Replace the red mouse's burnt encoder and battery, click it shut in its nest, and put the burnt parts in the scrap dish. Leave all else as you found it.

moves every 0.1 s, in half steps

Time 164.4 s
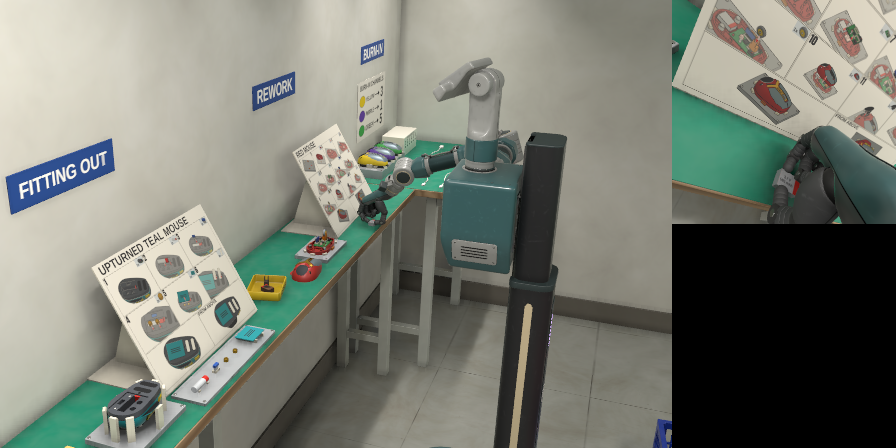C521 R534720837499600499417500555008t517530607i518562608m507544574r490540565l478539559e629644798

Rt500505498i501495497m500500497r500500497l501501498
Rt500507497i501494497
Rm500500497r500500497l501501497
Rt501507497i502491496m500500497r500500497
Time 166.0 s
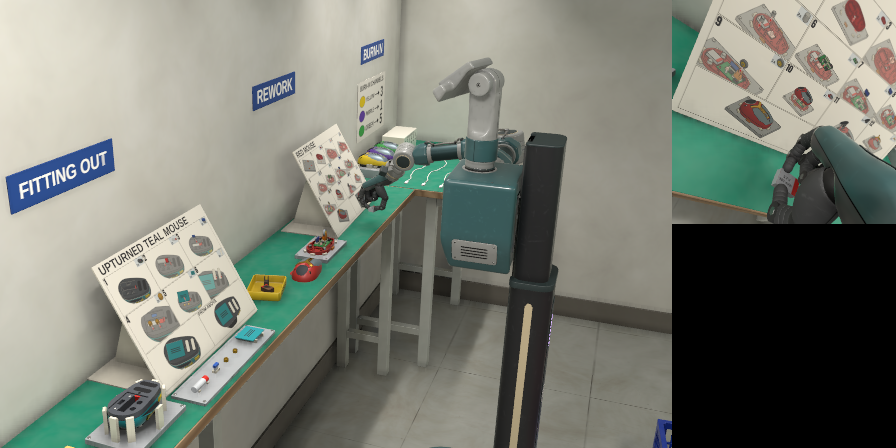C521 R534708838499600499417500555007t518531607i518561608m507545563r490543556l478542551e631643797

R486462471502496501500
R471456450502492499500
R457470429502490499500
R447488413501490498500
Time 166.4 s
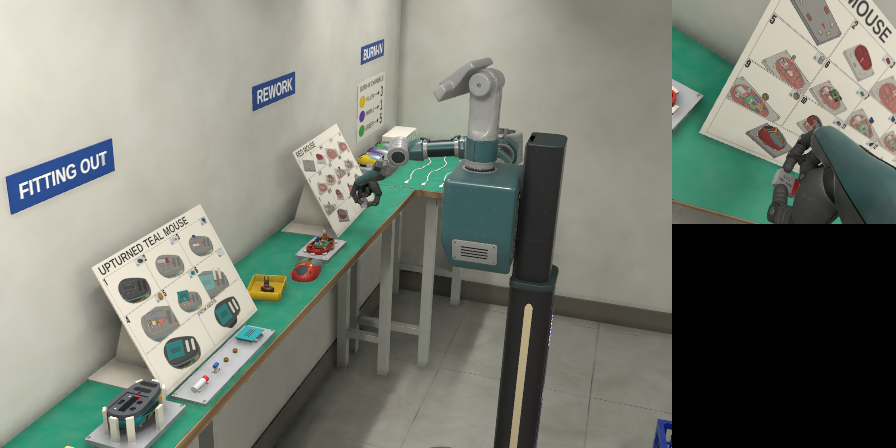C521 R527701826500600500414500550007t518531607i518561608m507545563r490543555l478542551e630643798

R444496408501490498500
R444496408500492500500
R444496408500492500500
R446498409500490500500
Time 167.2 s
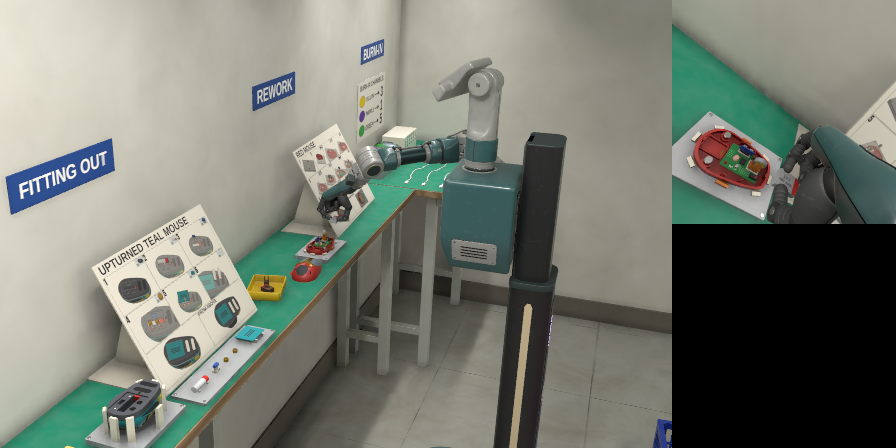C521 R502700787501600501408500538007t518531607i518561608m507545563r490543555l478542551e606645803

R446500409501490498500
R448510414502492501500
R454524424502494501500
R468540445500494500500
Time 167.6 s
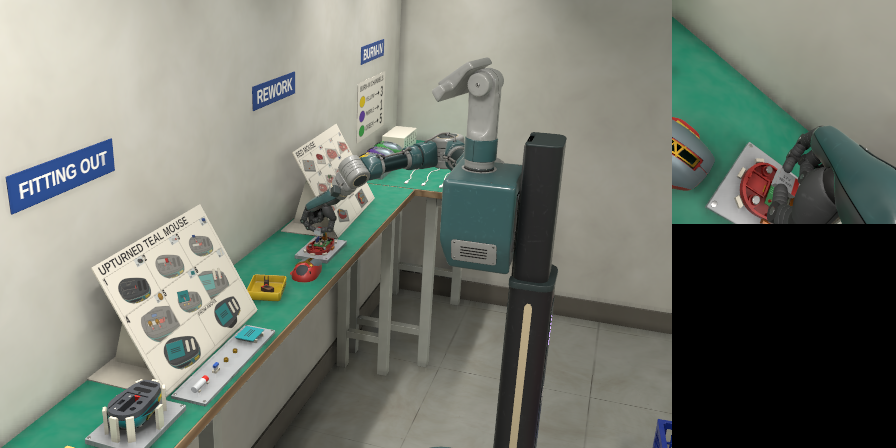C521 R492704770501600502406501533007t519531607i518561608m507545563r490543555l478542551e588648802

R487552473e475516495
R500546494e494510498
R501522498
Rt499507496
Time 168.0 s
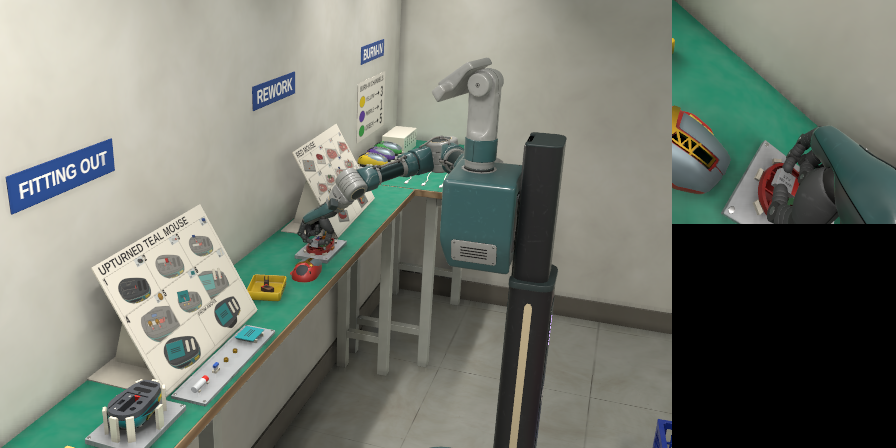C521 R491712769501600502405501532007t519531607i518561608m507545563r490543555l478542551e585650801

hold
hold
R502504499498502499500
R502510501494502498500
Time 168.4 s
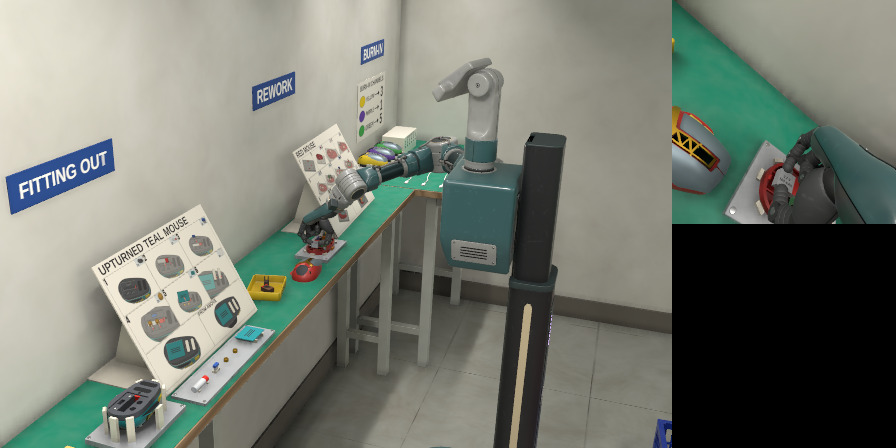C521 R491713769502600501406502533007t518531607i518561609m507545563r490543555l478542551e585650801

R502516501493502496500
R502516501495502496500
R499510498
hold
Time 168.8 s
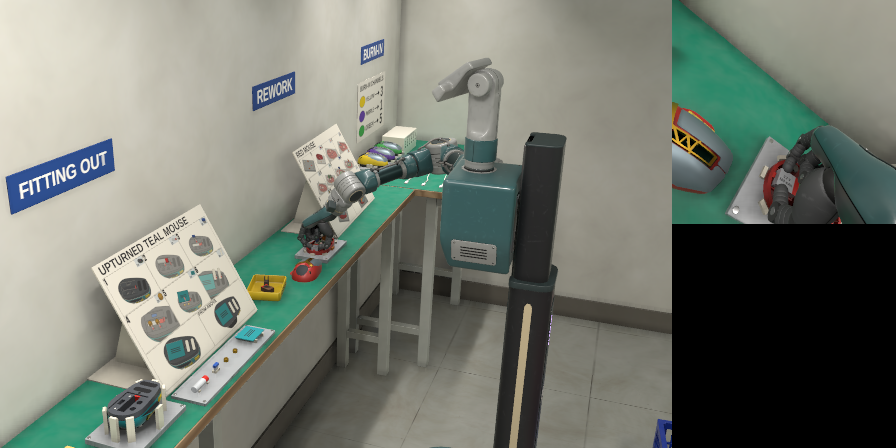C521 R491715769504600497406504534007t518531607i518561609m507545563r490543555l478542551e584651801

R499500496
R502500494
R505500497
R506500500
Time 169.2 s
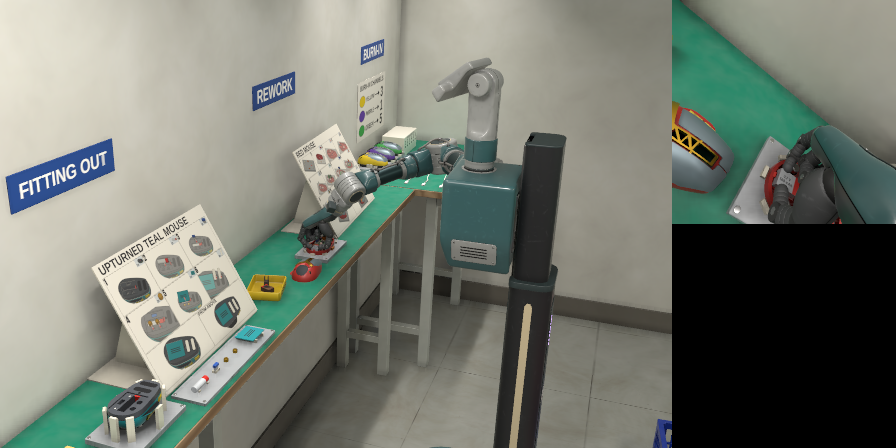C521 R491716769504600497406504534007t518531607i518562609m507545563r490543555l478542551e584651801

R504500501
R502500501
R500500500
R499500498
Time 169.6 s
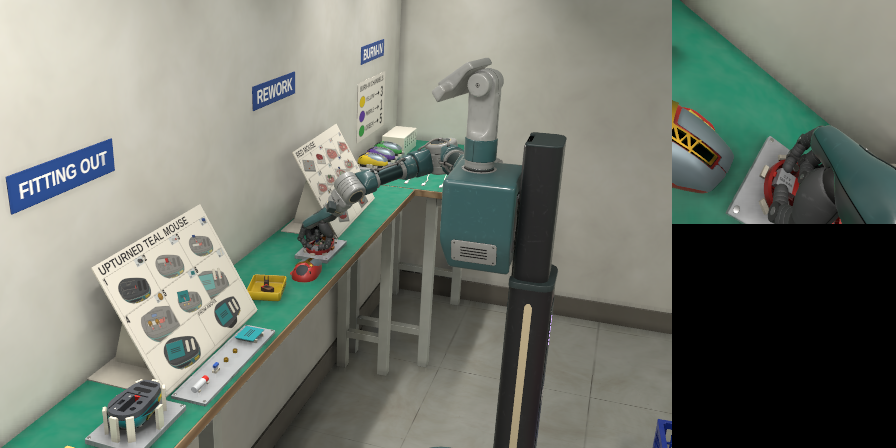C521 R491716769504600497406504534007t518531607i518562609m507545563r490543555l478542551e585651801

R501502498
hold
hold
hold
Rt500503499i501495498
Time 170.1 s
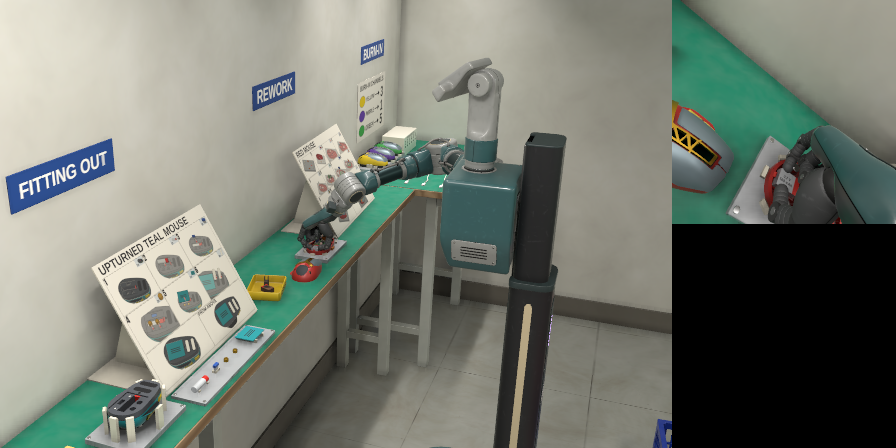C521 R491716769504600497406504534007t518531607i518562609m507545563r490543555l478542551e584652801

Rt499500500i500499500
Rt500499500i500501500
Rt500498500i500502500
Rt500497500i500503500
Rt500496501i500503500
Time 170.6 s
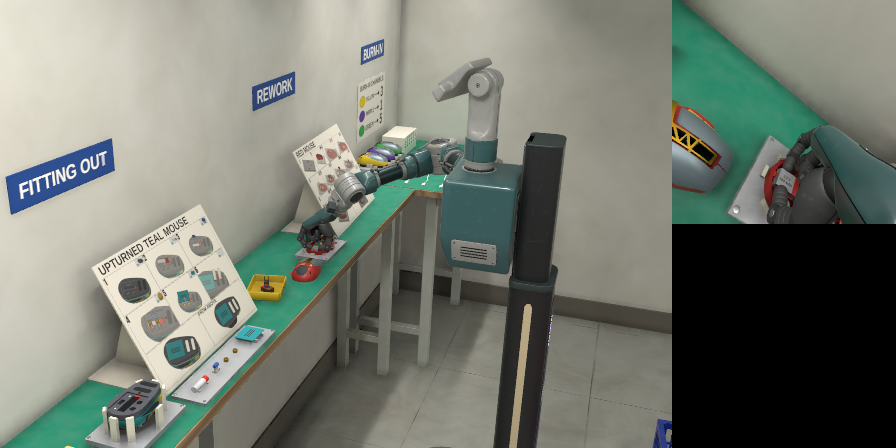C521 R491716769504600497406504534009t518529607i518563608m507545563r490543555l478542551e585652801

Rt499497500i499504500
Rt499497500
R504494499501500502500i499503501
R507484506502500507500
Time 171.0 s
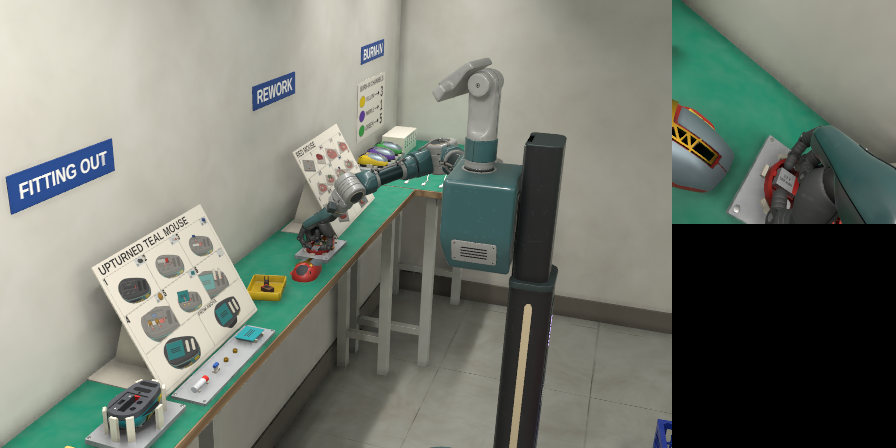C521 R491716769503600498406504534015t517526607i517566608m507545563r490543555l478542551e585652801

R507480506502500507500
Rt500501500
Rt500502500m500499503r500499502l500499501
Rt500502500i500499499m500499507r500496503l500500503
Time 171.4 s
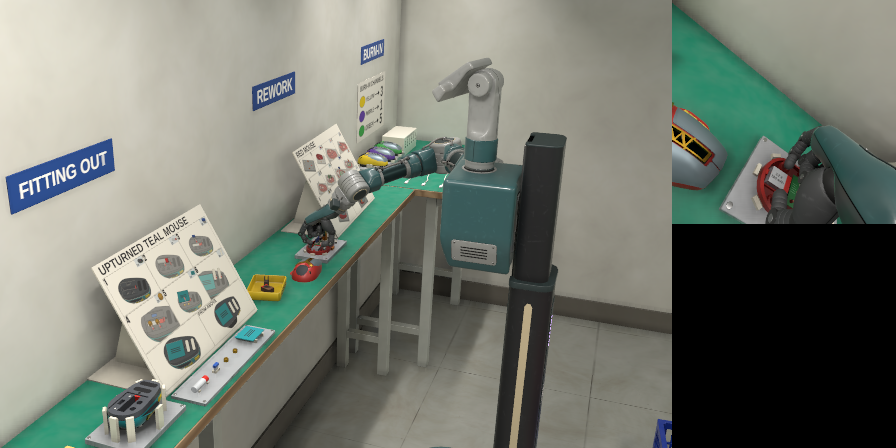C521 R492714770500600499406501534015t517526607i517568609m507544563r490543556l478542551e587651802

Rm500498507r500499505l500499503
R501498498t500504500i501494499m499500508r500499509l501498507
hold
Rt500504500i500495500
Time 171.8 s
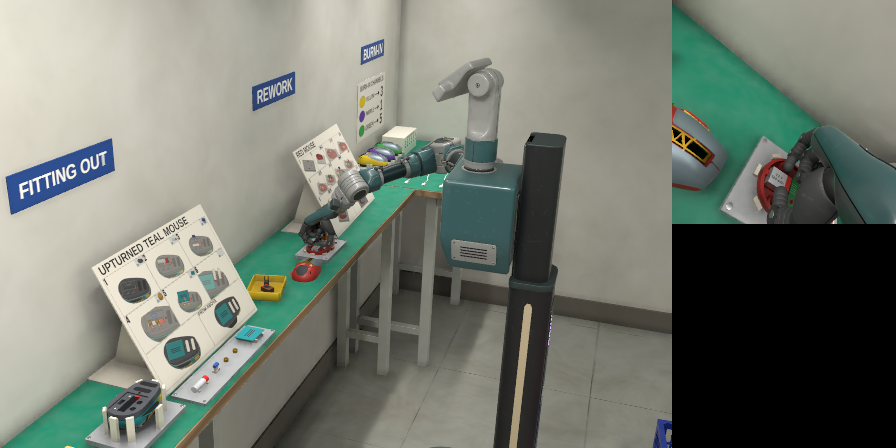C521 R492714770500600499406501534009t517530607i518563608m506543573r490540565l479539558e587651802

Ri500495500
Rt500502500
Rt500502500
Rt500503500
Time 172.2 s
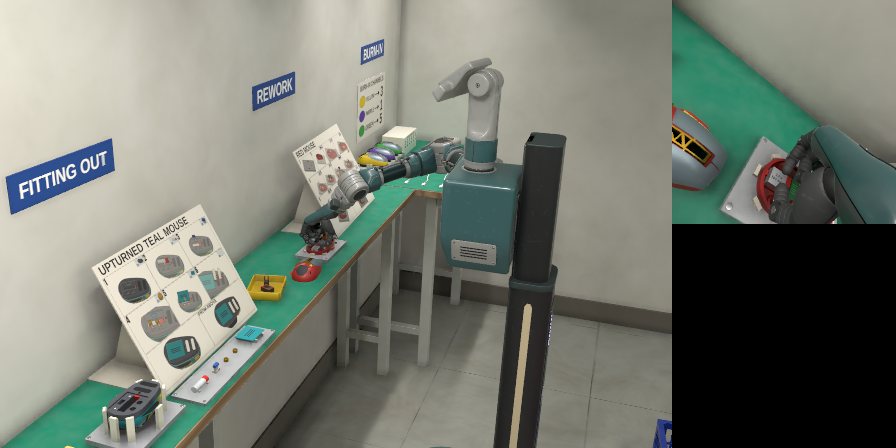C521 R492713770500600499406501534003t517533607i518559608m506543573r490540566l479539559e587651802

Rt500500499i500498499
Rt501504497i501495497m500500499r500500498l500500499
Rt500500499i500499499m500500501r500499500l500500501
R501502498502500501500t500503499i500497499m500500499r500500499l500500499
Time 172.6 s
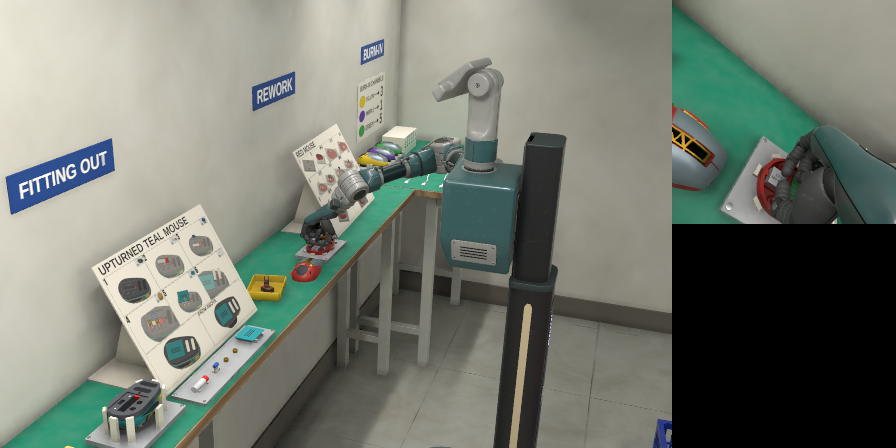C521 R492713770500600499406501534000t518536605i519556606m506543573r490540565l479539559e587651802

R501510498t500500501i500502501m500500501r500500501l500500501
R501514496t500501500i500499500l501500500
R501514496t500500501i500502501l500500501
R501516496
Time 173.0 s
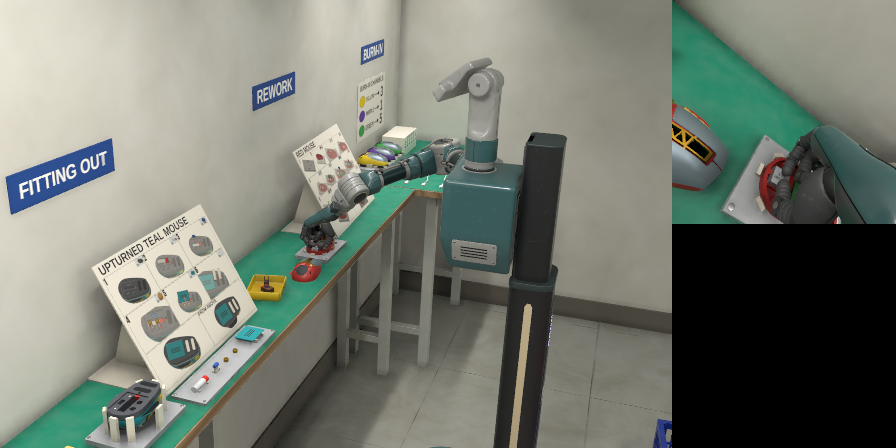C521 R492715770499600499406500534000t518536605i519556606m506543574r490540566l479539560e587652802

R501522498i499503502
R501524498t500499502i499503503
hold
Rt500498503i498504504
Ri498505504
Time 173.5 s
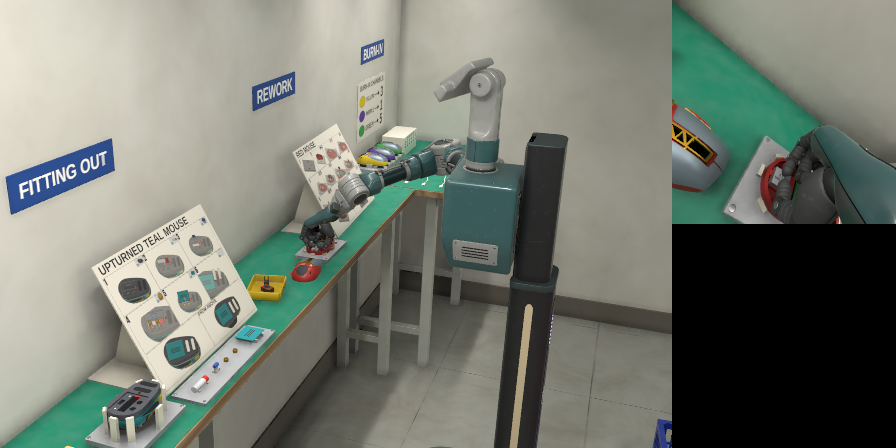C521 R491716770498600499406499534000t517537605i519556606m506543574r490540566l478539560e587652802

Rt500498504i498505505
Ri498506505
R504512499
R502494501t501497504i498507505
R502486501t501496504i498507505
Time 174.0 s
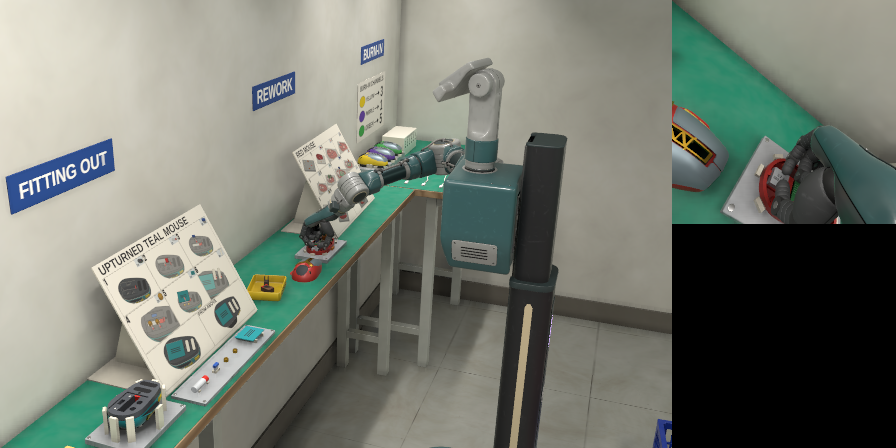C521 R491715770500600499406500534001t518535608i518560610m506543574r490540566l478539560e587652802

R502488499
Rt500500498i499502501
Rt500502498
Rt500502498i501496498
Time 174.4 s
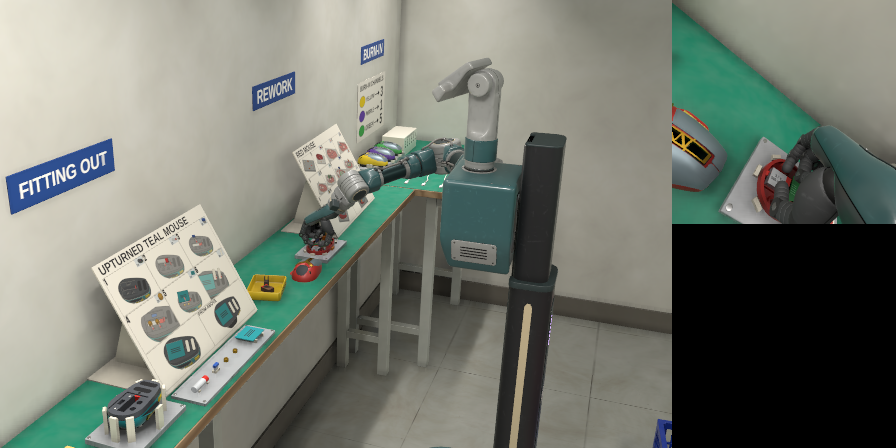C521 R492714770500600499406500534003t518535607i517563611m506543574r490540566l478539560e587651802

Ri501496497
R501498496t499494500i500503497
R500498494t499491499i499506498
R500500494
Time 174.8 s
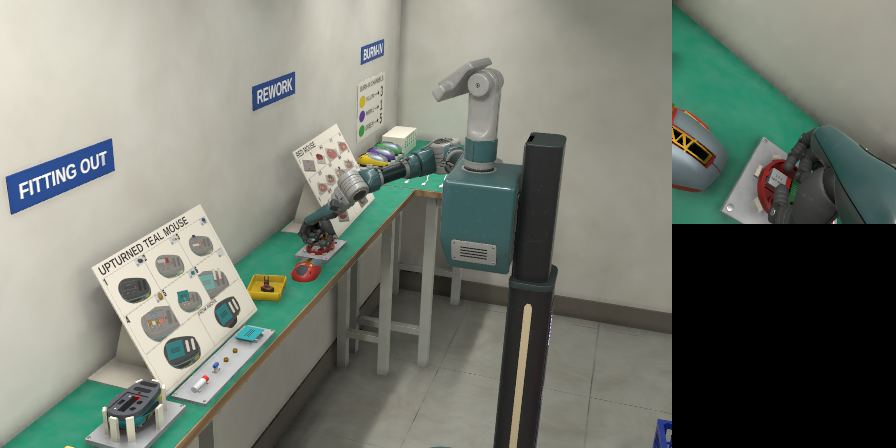C521 R491713770500600499406500534010t517529606i517565608m506543574r490540566l478539560e587651802

R500500494
R500500494t500499500i500501500
R500498494500502500500
R500498494
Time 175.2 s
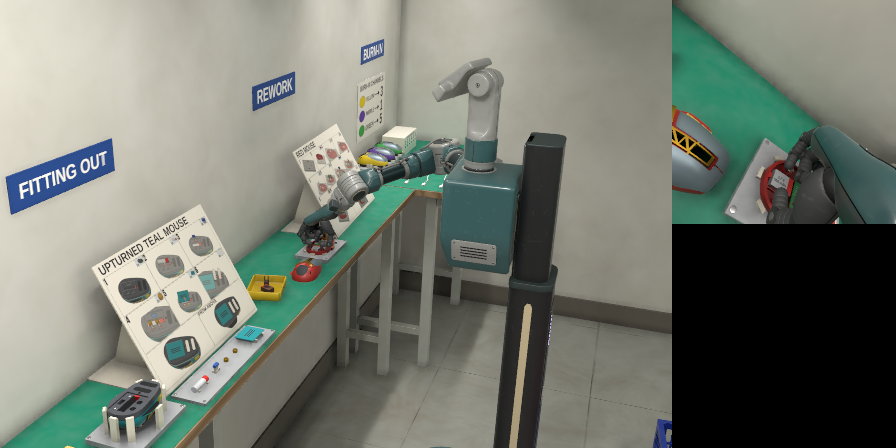C521 R491714769500600499406500535013t517527606i517567608m506543574r490540566l478539560e586652802

hold
R501504496
R501514498
R501516498
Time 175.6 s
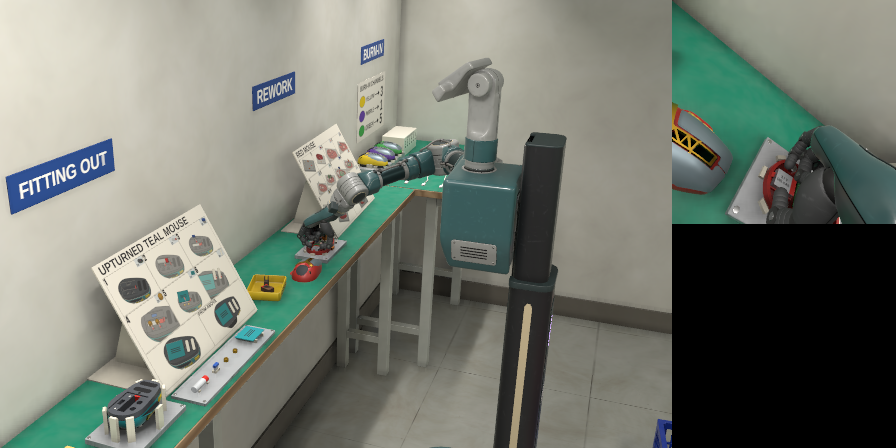C521 R491715769500600499406500535013t517527606i517567608m506543574r490540566l478539560e586652801

hold
R503502497
hold
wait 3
Rt500502500i500497500
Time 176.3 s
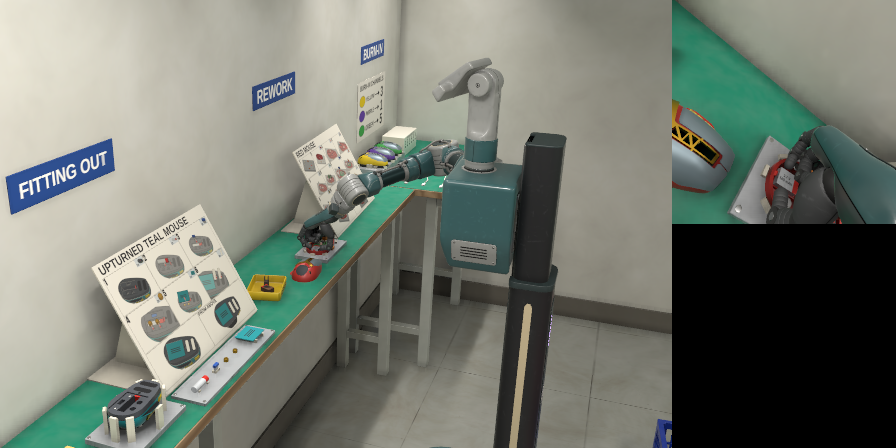C521 R491716769500600499406500535013t517527606i517567608m506543574r490540566l478539560e586653801

Rt500504500i500495500
Rt500504500
Rt500503500i501495500
Ri500500499
